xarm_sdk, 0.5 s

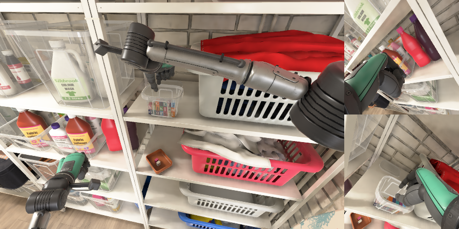R 538 149 1316, 32 5 -94, 94 -9 32, 7, tips 15 31 125, 15 63 125, 7 44 74, -10 41 66, -21 39 60. L 388 411 1016, 46 19 -87, -80 -33 -50, 0, tips 21 -44 80, 18 -48 125, 6 -44 75, -10 -40 66, -22 -38 60. Camera 87 16 1529, 80 15 -58, 18 -98 0
right.set_servo_cartesian([538.3, 149.4, 1315.7, 161.4, -4.4, 85.8])
right.set_gripper_position(65)
right.move_thumb(14.9, 30.7, 124.8)
right.move_index(15.2, 62.5, 125.4)
right.move_middle(6.6, 43.5, 74.0)
right.move_ring(-9.6, 40.5, 66.1)
right.move_little(-21.5, 38.7, 59.7)
left.set_servo_cartesian([388.1, 411.2, 1016.4, -150.3, -0.1, -67.4])
left.set_gripper_position(0)
left.move_thumb(21.3, -44.2, 80.1)
left.move_index(17.7, -47.7, 124.5)
left.move_middle(6.1, -43.8, 74.5)
left.move_ring(-10.1, -40.1, 66.1)
left.move_little(-22.2, -38.4, 59.5)

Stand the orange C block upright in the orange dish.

right.set_servo_cartesian([552.6, 149.2, 1311.3, 161.9, -4.7, 86.4])
right.move_thumb(14.7, 30.9, 124.8)
right.move_index(15.9, 63.0, 125.2)
right.move_middle(6.6, 43.6, 74.1)
right.move_ring(-9.6, 40.6, 65.4)
right.move_little(-21.0, 39.1, 59.1)
left.set_servo_cartesian([388.1, 411.1, 1016.6, -150.3, -0.1, -67.4])
left.move_thumb(21.3, -44.4, 80.1)
left.move_index(17.1, -47.3, 124.7)
left.move_middle(6.0, -43.5, 74.7)
left.move_ring(-10.1, -40.0, 66.6)
left.move_little(-21.9, -38.2, 60.2)
